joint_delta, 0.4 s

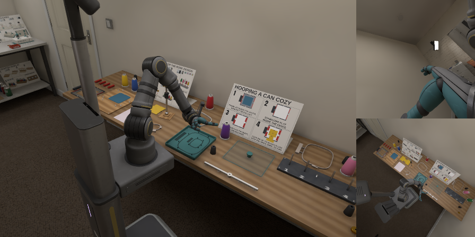R joints -35 34 -35 130 -61 100 -133, 293 -189 1109, 15 -99 7, -92 -11 36, 81, tips 12 -31 89, 18 110 90, 3 111 91. Torso joints 589. Base. Camera -368 -740 1706, 55 63 -55, 76 -65 2

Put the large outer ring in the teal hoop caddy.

R502501499499498498499500t500500500i500501500m500500500 B516457512
